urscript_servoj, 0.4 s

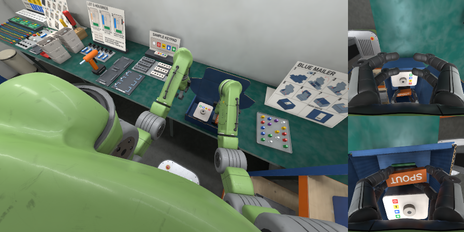R joints -21 6 45 62 105 155 -45, 516 -66 67, -1 -14 -99, -100 6 0, 64, tips 19 -32 146, 18 47 146, -18 26 145, -18 -48 146. L joints 1 -14 82 50 62 -150 -119, 519 202 152, 8 0 -100, 100 -1 8, 26, tips 18 21 130, 18 -21 131, -18 -21 131, -18 21 130. Torso joints 694. Base. Camera 91 31 721, 42 22 -88, 46 -89 0
servoj([-0.3669, 0.1078, 0.7777, 1.0771, 1.8402, 2.7078, -0.7926]) # right
rq_move(126) # right
set_thumb([0.019, -0.032, 0.146]) # right
set_index([0.018, 0.047, 0.146]) # right
set_middle([-0.018, 0.026, 0.145]) # right
set_ring([-0.018, -0.048, 0.146]) # right
servoj([0.0102, -0.2384, 1.4383, 0.8708, 1.0881, -2.6244, -2.0745]) # left
rq_move(203) # left
set_thumb([0.018, 0.021, 0.130]) # left
set_index([0.018, -0.021, 0.131]) # left
set_middle([-0.018, -0.021, 0.131]) # left
set_ring([-0.018, 0.021, 0.130]) # left
set_torso([0.694])
set_base([0.000, 0.000, 0.0000])

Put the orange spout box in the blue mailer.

servoj([-0.3668, 0.1098, 0.7729, 1.0787, 1.8428, 2.7045, -0.7897]) # right
rq_move(70) # right
set_thumb([0.019, -0.057, 0.147]) # right
set_index([0.018, 0.058, 0.147]) # right
set_middle([-0.018, 0.058, 0.147]) # right
set_ring([-0.018, -0.057, 0.147]) # right
set_thumb([0.018, 0.020, 0.130]) # left
set_ring([-0.018, 0.021, 0.131]) # left
set_base([0.000, 0.000, -0.0001])
